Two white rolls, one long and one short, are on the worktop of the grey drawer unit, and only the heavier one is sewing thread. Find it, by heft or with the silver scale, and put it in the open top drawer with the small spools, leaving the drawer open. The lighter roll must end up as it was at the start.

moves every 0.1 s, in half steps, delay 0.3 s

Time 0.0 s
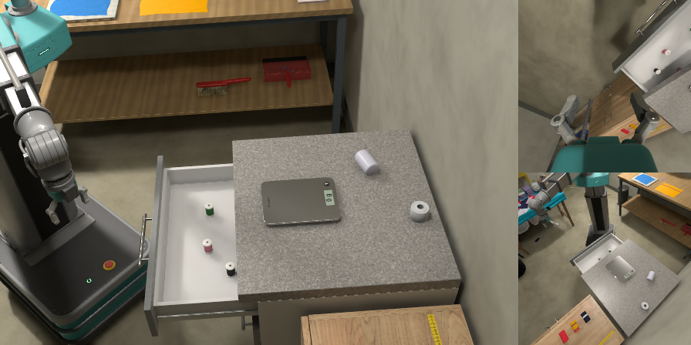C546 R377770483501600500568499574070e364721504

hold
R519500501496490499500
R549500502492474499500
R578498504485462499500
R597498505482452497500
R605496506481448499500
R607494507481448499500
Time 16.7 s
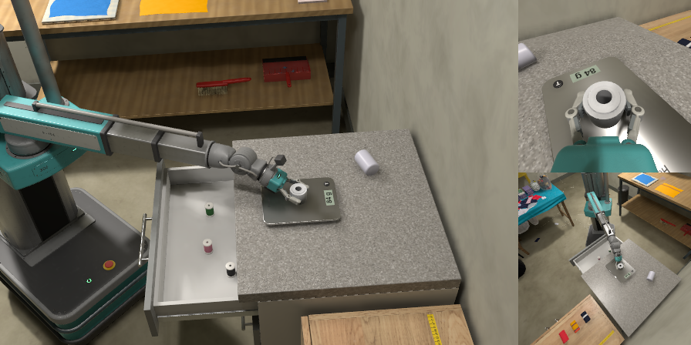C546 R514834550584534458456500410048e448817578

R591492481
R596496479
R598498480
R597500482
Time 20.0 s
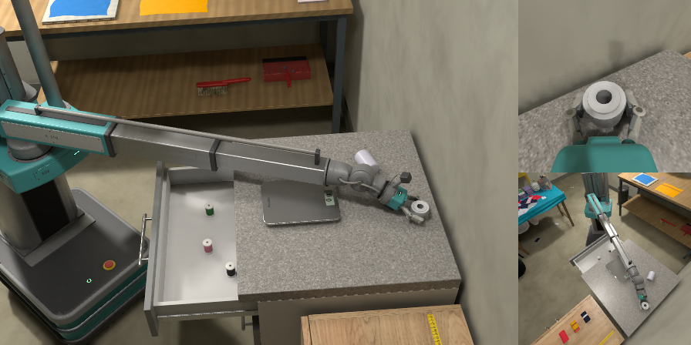C546 R598838533585534459456500410056e532821559

hold
hold
R498496499
R498484499e500484500
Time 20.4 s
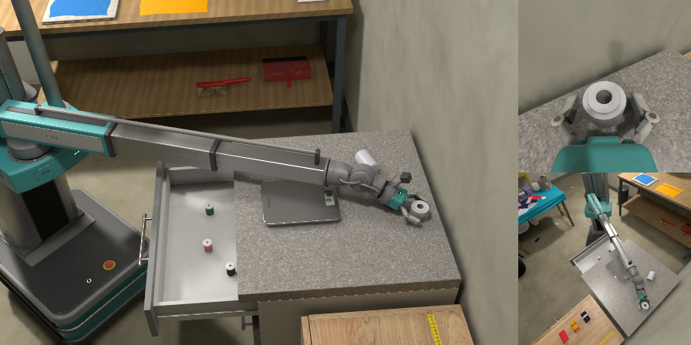C546 R598838533585534459456500410070e532821559

R500468500e500468500
R500452500e500460500
R500444500e497456501
R500444500e497456501
R500450500e500458500
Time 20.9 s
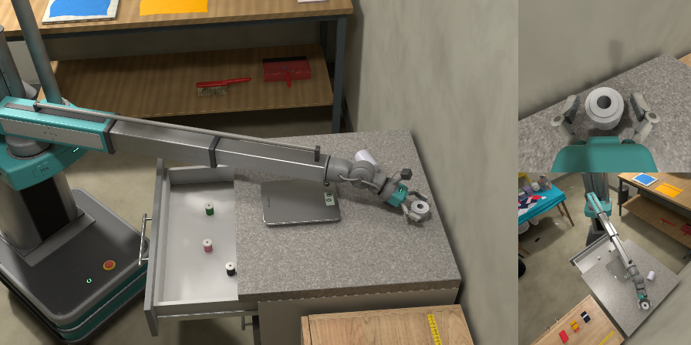C546 R598834533585534459456500410070e532818559

R500450500e500458500
R500450500e500458500
R500458500e500458500
R500474500e501468498
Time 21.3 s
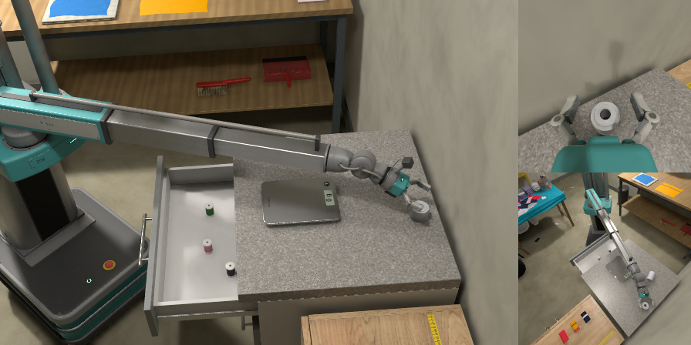C546 R598822533585533459456500410070e532806559

hold
hold
hold
hold
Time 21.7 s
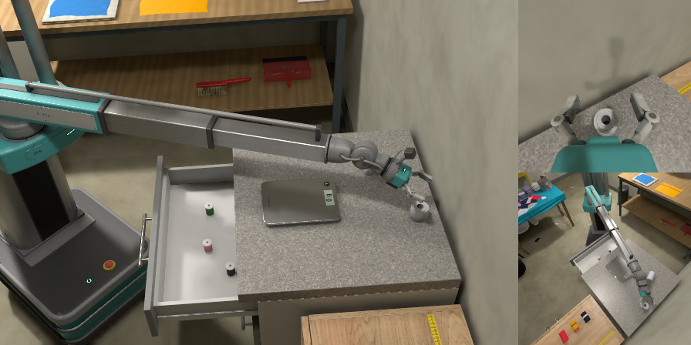C546 R598816533585534459456500410070e532799559

R482498530500510500500
R464498559500522500500
R453496578500528500500
R450498579500532500500
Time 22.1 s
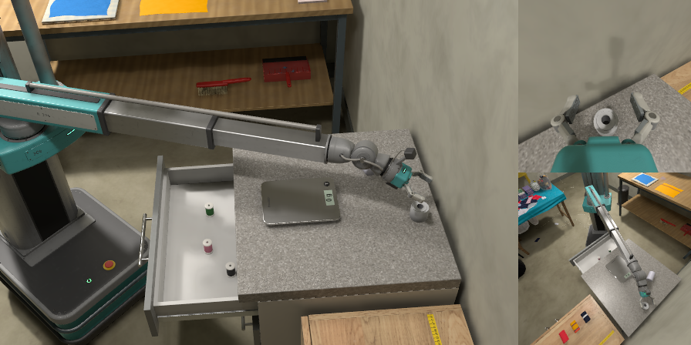C546 R596816535583534457454500411070e531799562

R449498583500534500500
R451498584500534500500
R451504582503532503500
R451510584505532504500
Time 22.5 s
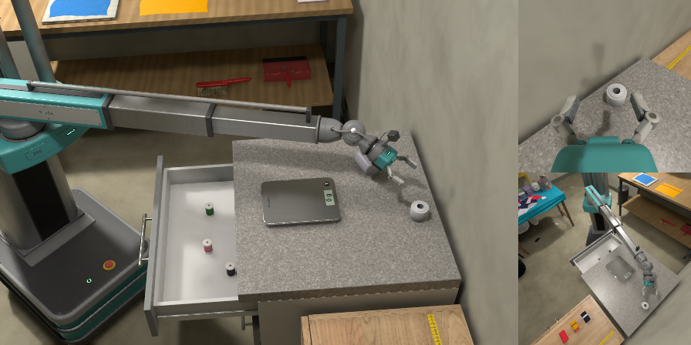C546 R585816553571534439435500424070e526799586

R451516582509532505500
R453524578513530509500
R456530571517528511500
R460534566519526512500
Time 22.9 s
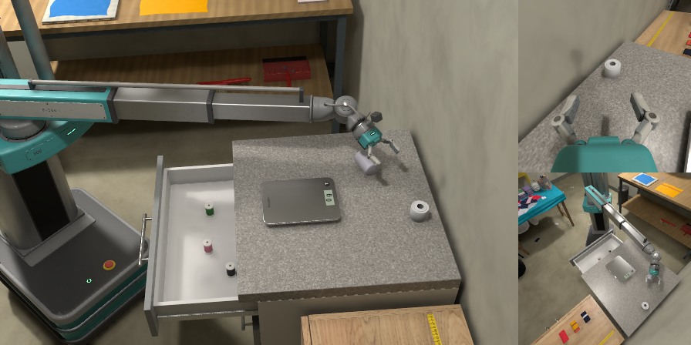C546 R576817569556537426420500440070e524799604

R465532557520522510500
R474528546519518507500
R486518525510510506500
hold
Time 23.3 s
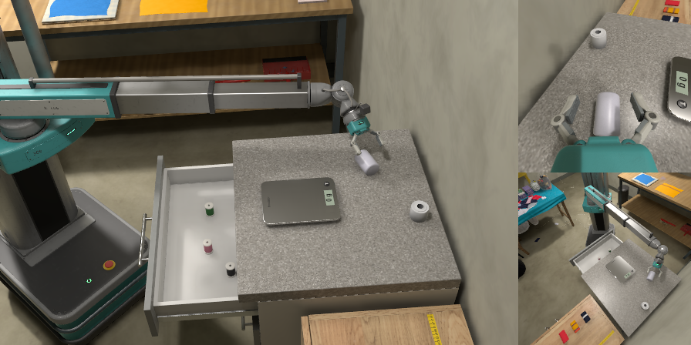C546 R566824585537550422409500458070e523799621

R500502500502500501500
hold
hold
R506514483509500504500
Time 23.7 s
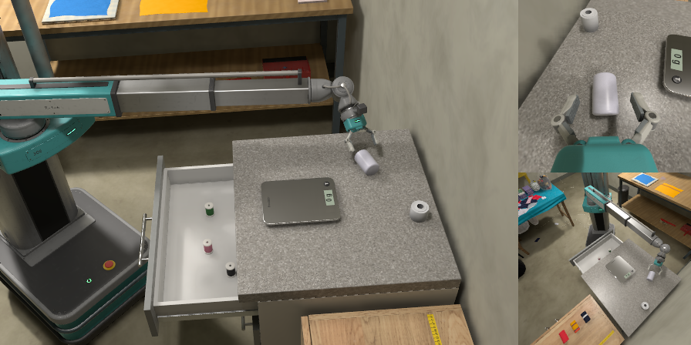C546 R563827589530557423407500464070e523799626

R512528470521500508500
R510536474526500510500
R504536489528500511500
R501536496530500512500
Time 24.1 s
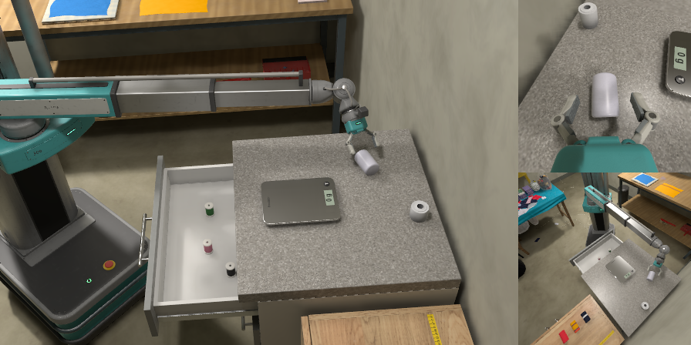C546 R565830586528563428407500464070e526799621

R501532498528500511500
R498518499517500506500
R498506499
R499500502502500501500
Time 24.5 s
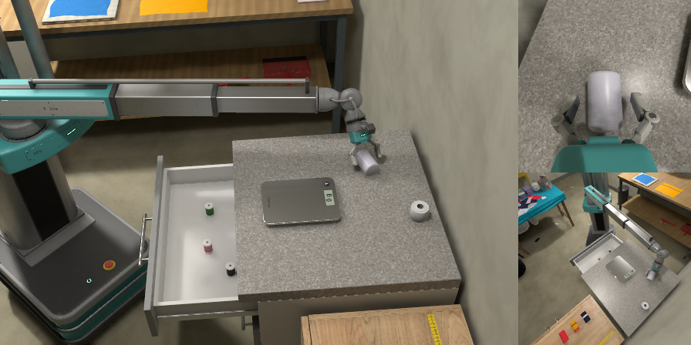C546 R565837584523577441407500463070e528799615

hold
R500500500500500500472
hold
hold
hold
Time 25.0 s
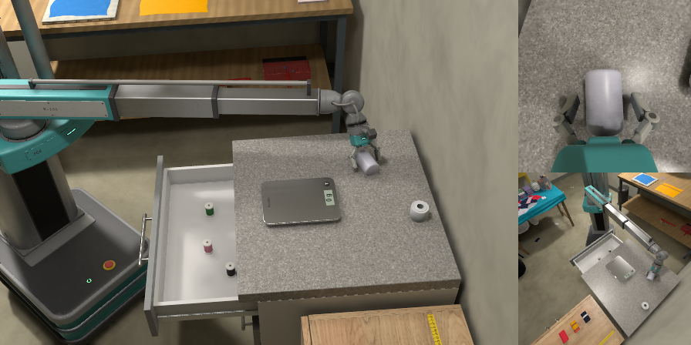C546 R565839584521581445407500463070e529799612

hold
hold
hold
hold
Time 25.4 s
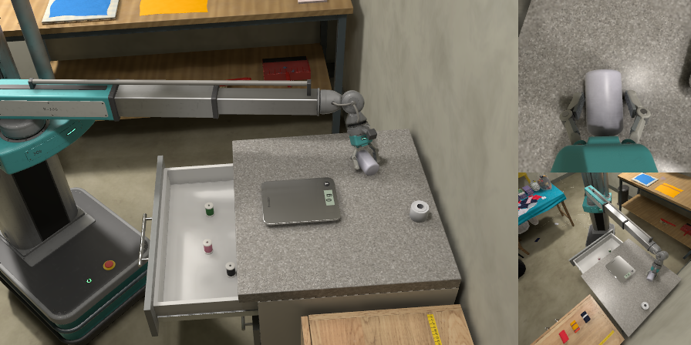C546 R565839584521581445407500463049e530799612

R500500500500500500491
hold
hold
hold
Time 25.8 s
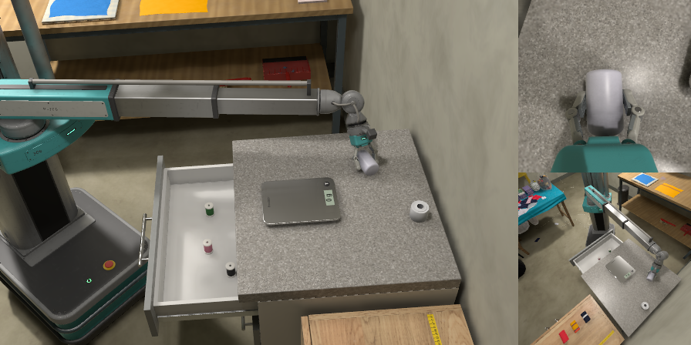C546 R565838584521581445407500463048e530799612

hold
R500496500
R500484500e500484500
R500474500e500476500
R500476500e500476500
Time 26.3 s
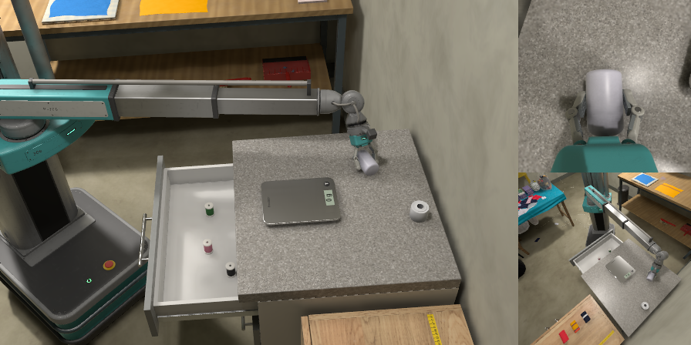C546 R565838584521581445407500463048e530799612

R500488500e500488500
hold
hold
R474484484487500495500
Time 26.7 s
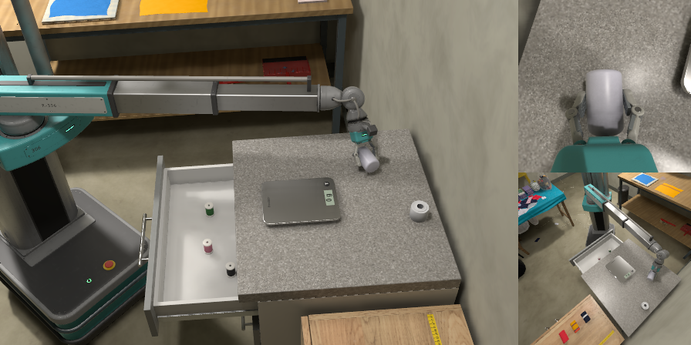C546 R565834584521581445407500463048e530795612

R447470465474500490500
R426472454480500490500
R416488446
R411496442498500499500
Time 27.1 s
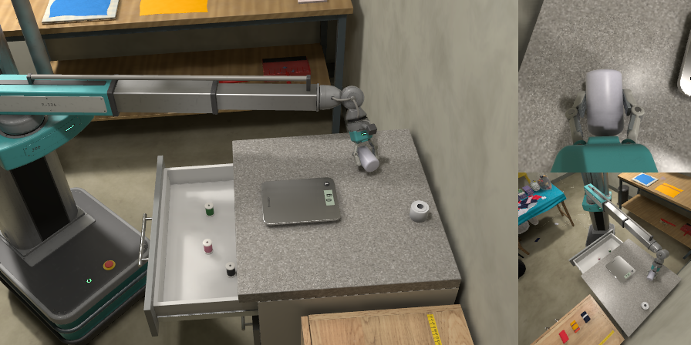C546 R563833583522578442407500464048e527795612

R411498442
R412498445
R413498443
R412500445
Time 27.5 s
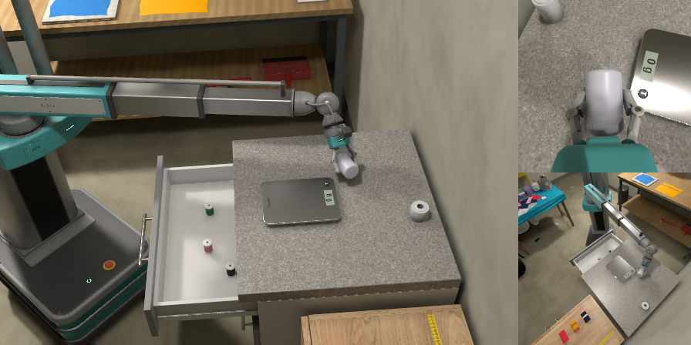C546 R543830570526572435407501464048e503795602

R414500445
R426506454506502502500
R442514462512502507500
R464520477516500508500
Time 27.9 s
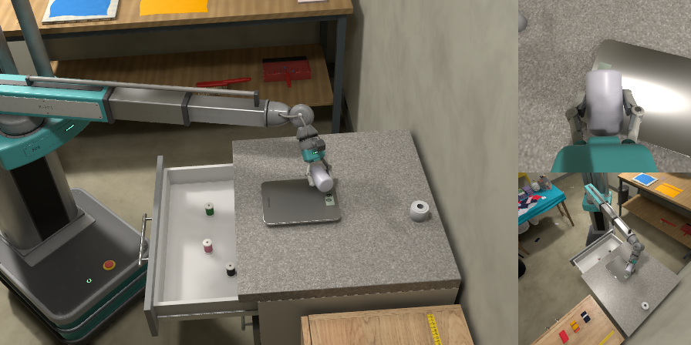C546 R524830557526572435407501463048e484795591

R481522488519500507500
R494514498513500505500
hold
hold
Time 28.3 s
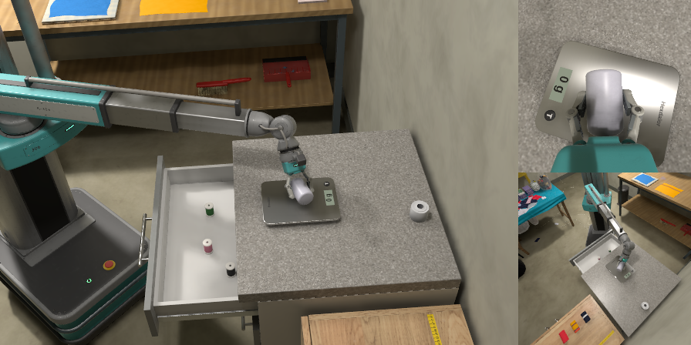C546 R512833550522579442407500464048e477795583

R500502500502500501515
hold
hold
hold
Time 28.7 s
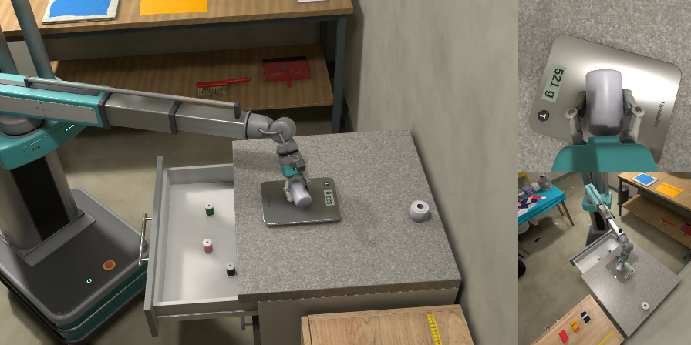C546 R512834550521581445407500464048e477795582

hold
hold
hold
hold
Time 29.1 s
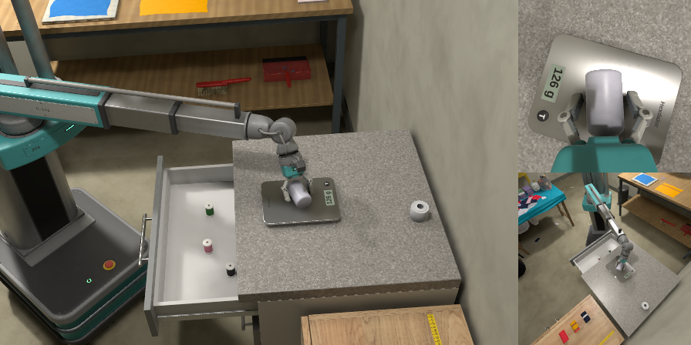C546 R512834550521581445407500464063e477795582

hold
hold
hold
hold
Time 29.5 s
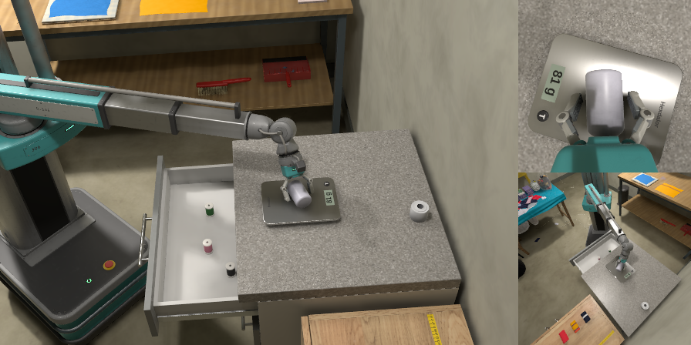C546 R512834550521581446407500464063e477795582

R500500500500500500479
hold
hold
hold
hold
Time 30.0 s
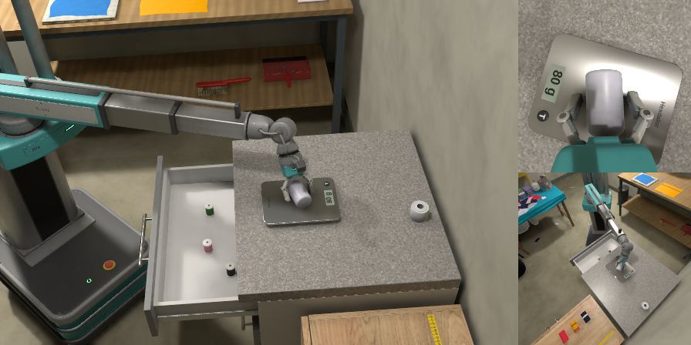C546 R512834550521581446407500464057e477795582

hold
hold
R500500500500500500492
R493492495493500497500
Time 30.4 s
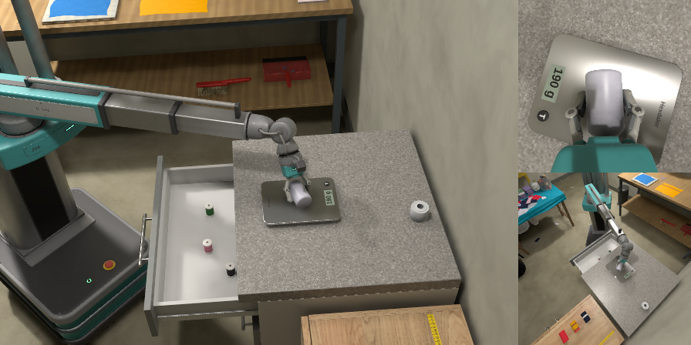C546 R512834550521581446407500464048e477795582

R479480488481500493500
R457474477479500492500
R433480463485500494500
R417490453493500497500
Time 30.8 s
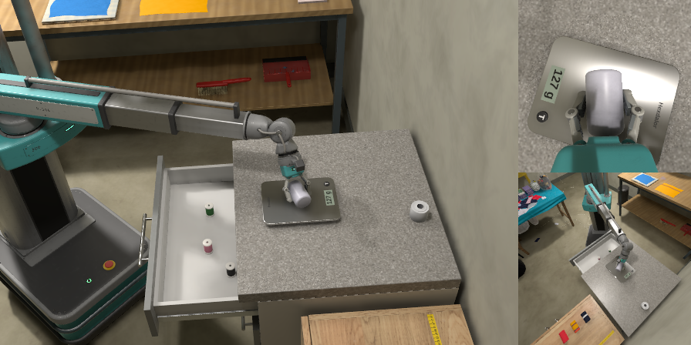C546 R510832548523577441407500464048e474795583

R412496451
R411498448
R411500448
R410500450
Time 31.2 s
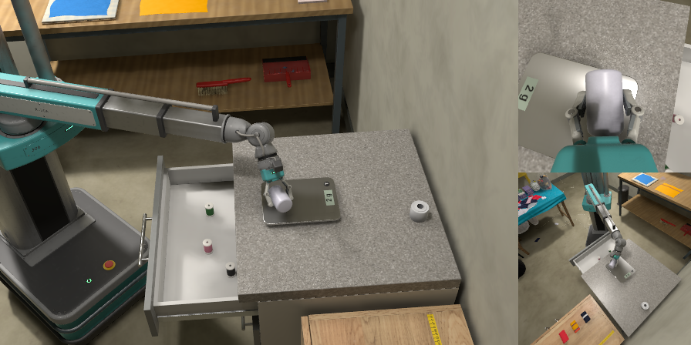C546 R493830539525572435407500464048e457795577

R412500451
R412498451
R410498450
R410500450
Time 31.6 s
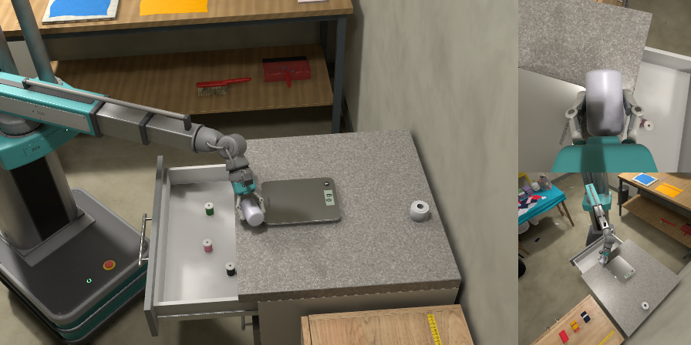C546 R473830527525572436407500464048e438795568

R412500451
R412502451502500501500
R412506451506500502500
R424514458511500504500
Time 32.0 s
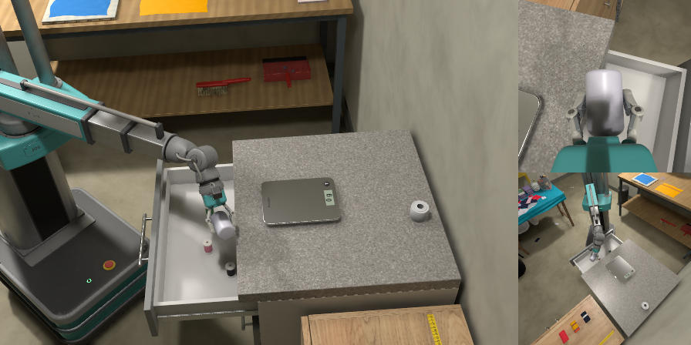C546 R454830516525572436407500464048e419795559

R445522470519502507500
R466522483518502509500
hold
R498502499502500501500
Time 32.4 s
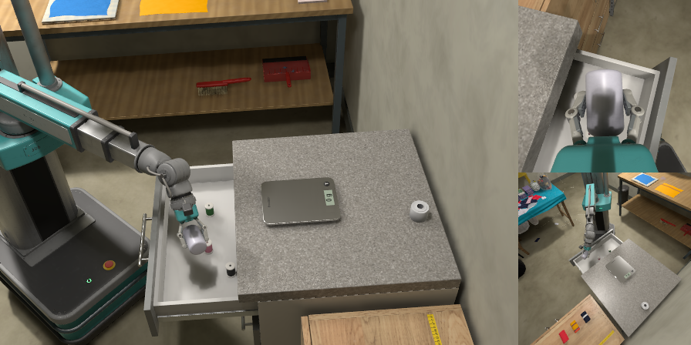C546 R437833507523578442407501464048e405795549

hold
hold
hold
hold
R500506500e500506500
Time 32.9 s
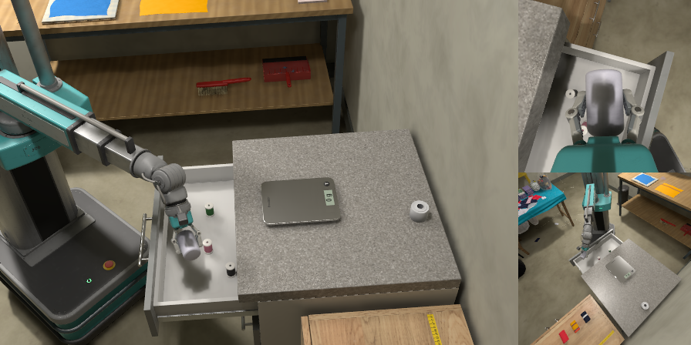C546 R436834506521581446407500464048e404795547

R500518500e500518500
R500530500e500530500
R499542502e501538498
R499552502e501542496
R500556500e502544494
R500554500e502542494
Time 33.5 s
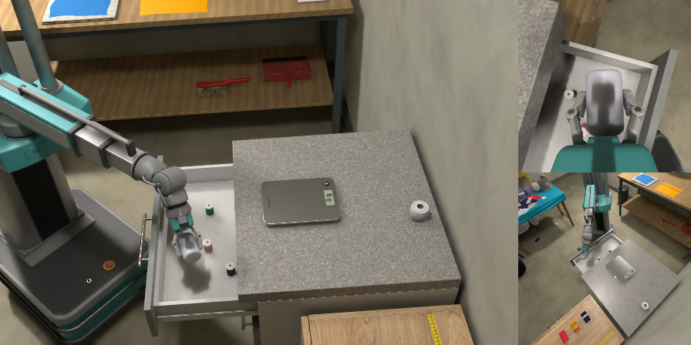C546 R436838506521581445407500464048e405798547

R500552500e501542498
R500552500e501542498
R500550500e500542500
R500552500e500542500
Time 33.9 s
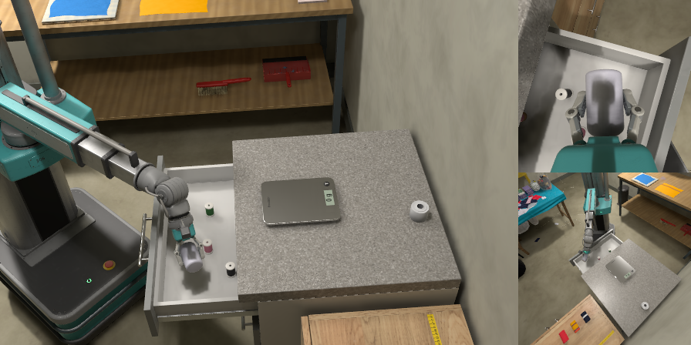C546 R436850506521582447407500464048e405811547

R500552500e501542498
R500550500e500542500
R499550502e500542500
R499552502e500542500
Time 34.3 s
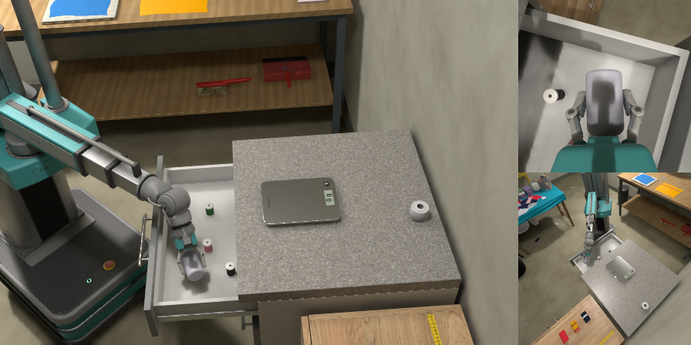C546 R436860506521582447407500464048e405821547

R498550499e500542500
R498540499e499542504
R500526500e499530504
hold
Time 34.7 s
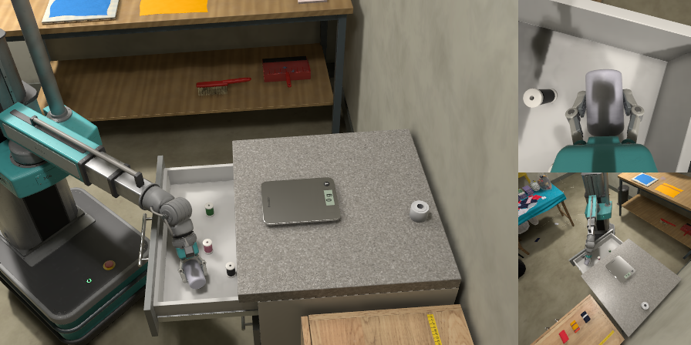C546 R436869506521582447407500464048e405828547

hold
hold
hold
R500502500502500501522
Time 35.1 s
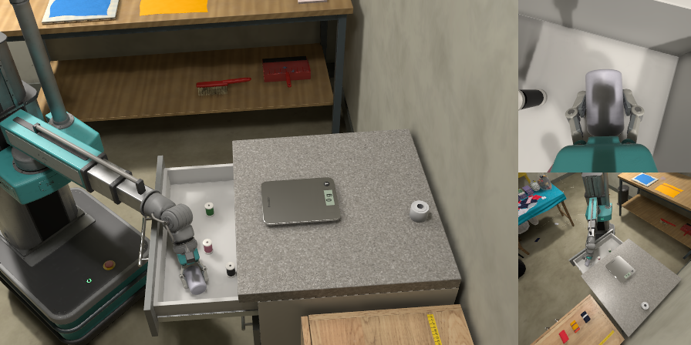C546 R435874506521581445407500464048e404835547

hold
hold
hold
hold
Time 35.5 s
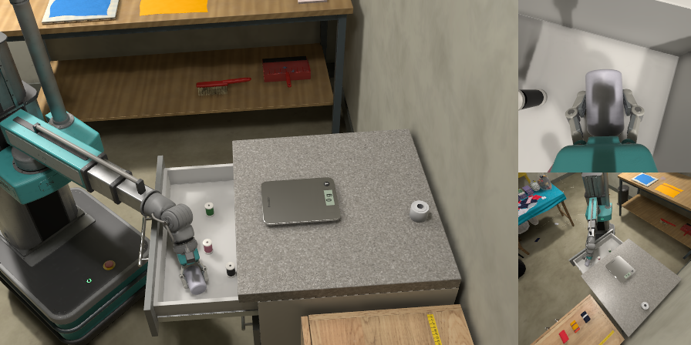C546 R435874506521581446407500464051e405835547

hold
hold
hold
R500496500
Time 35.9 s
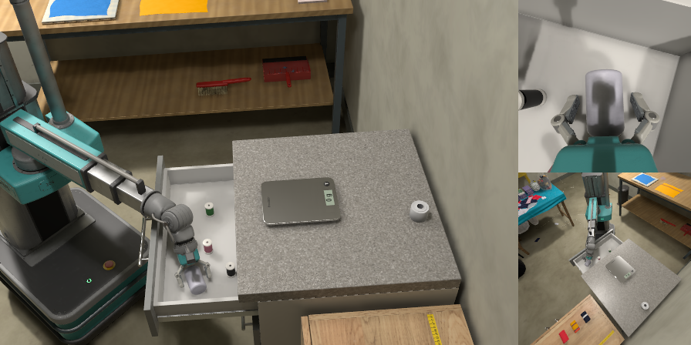C546 R435874506521581446407500464070e405835547

R500488500e499488502
R500474500e499476502
R500462500e499464502
R500450500e499458504
R500442500e497456507
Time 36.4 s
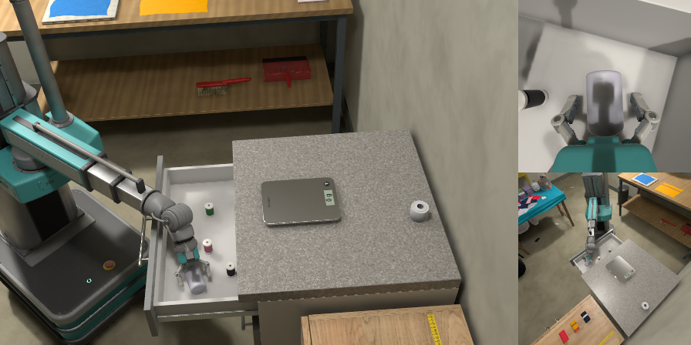C546 R435873506521581446407500464070e405834547

R500444500e498456506
R500444500e499458504
R500448500e499458502
R500446500e499458502
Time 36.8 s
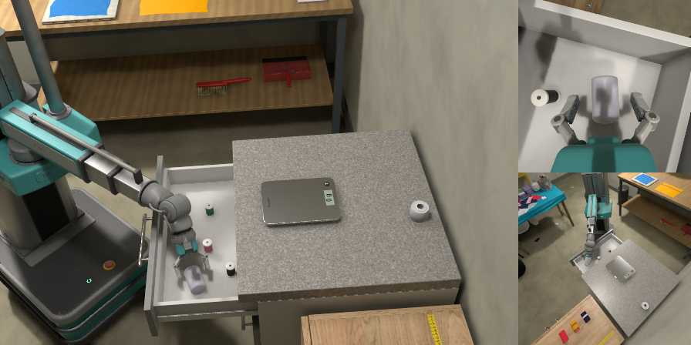C546 R435863506521580444407500464070e404825548

R500446500e499458502
R500446500e497458501
R500448500e500458500
R500448500e498458499
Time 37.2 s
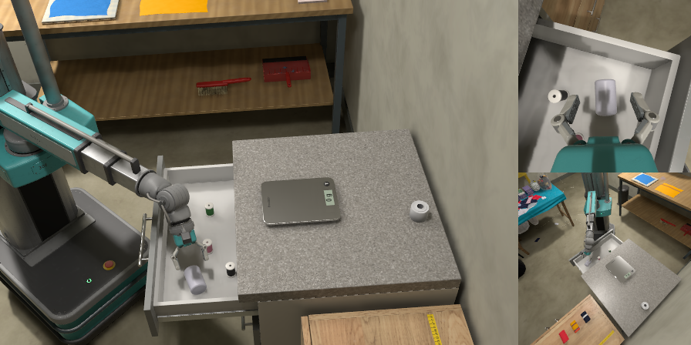C546 R436851506522580444407500464070e404812548

R500448500e497458501
R500454500e501458498
R500466500e501464496
hold
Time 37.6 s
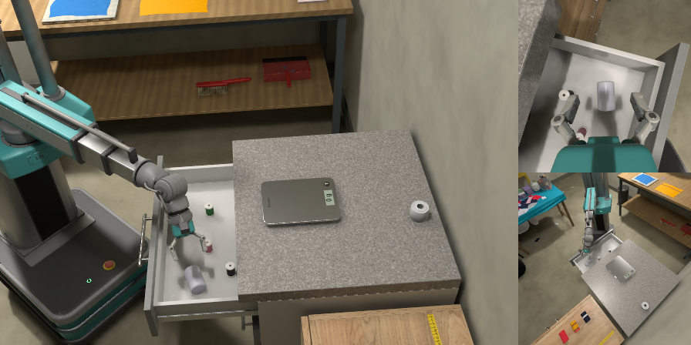C546 R436841506522580444407500464070e404802548

hold
hold
hold
R498498499
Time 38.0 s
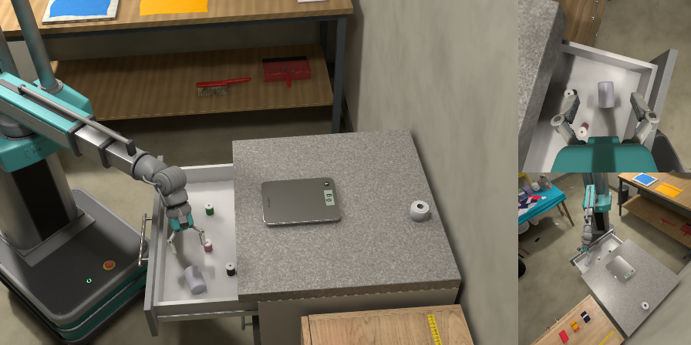C546 R436837506521581446407500464070e405797547

hold
hold
hold
hold
hold
